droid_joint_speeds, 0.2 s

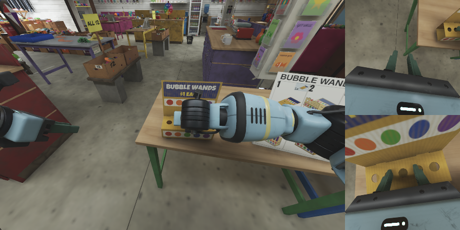R joints 119 22 -89 110 -134 90 89, 570 -43 84, 64 -1 -77, -2 -100 0, 55. L joints 87 87 -33 143 -99 75 42, 429 318 185, 59 -16 -79, -26 -97 0, 27. Torso joints 313. Base. Head 3 43. Camera 226 4 439, 73 4 -68, 5 -100 0

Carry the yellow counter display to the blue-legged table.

[0.17, -0.01, 0.19, 0.01, 0.23, 0.15, -0.11, 0.57, 0.00, 0.00, 0.00, 0.00, 0.00, 0.00, 0.00, 0.75, 0.000, 0.000, 0.000, 0.00, 0.00, 0.00]
